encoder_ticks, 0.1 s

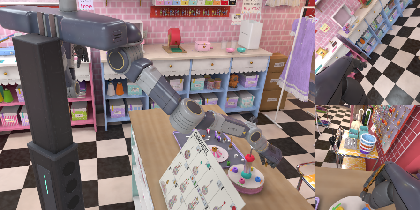R joints 87 59 -92 41 68 -25 35, 417 -712 119, 31 13 -94, 38 -92 0, 2, tips 15 35 124, 16 57 125, 7 46 63, -10 43 56, -22 42 51. L joints 21 27 11 122 1 -113 -9, 410 368 359, 0 0 -100, -92 -39 1, 96, tips 15 12 123, 21 -106 124, 4 -106 125, -13 -107 122, -28 -104 102. Torso joints 756. Base. Camera -659 -810 858, 76 47 -44, 54 -84 3
3039,2725,1001,2513,2821,1764,2442,2,15,35,124,16,57,125,7,46,63,-10,43,56,-22,42,51,2287,2355,2174,3440,2058,767,1948,96,15,12,123,21,-106,124,4,-106,125,-13,-107,122,-28,-104,102,756,0,0,2048

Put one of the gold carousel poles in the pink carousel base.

3079,2689,1022,2504,2916,1774,2257,1,16,46,121,17,48,122,7,45,63,-10,44,55,-22,42,51,2287,2356,2174,3439,2058,768,1947,96,15,12,123,21,-106,124,4,-106,125,-13,-107,122,-28,-104,102,756,0,0,2048
